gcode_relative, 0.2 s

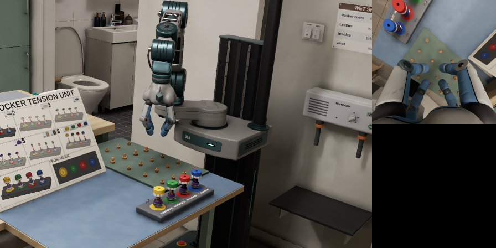R 459 54 170, 0 0 -100, -14 -99 0, 40, tips 0 -30 157, 30 0 157, 0 29 158, -30 0 158. Base. Camera 1753 1059 722, -78 -54 -31, -59 80 9

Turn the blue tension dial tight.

G91 G1 X-0.6 Y-6.0 Z-0.3 A0.0 B0.0 C0.0 S40.2
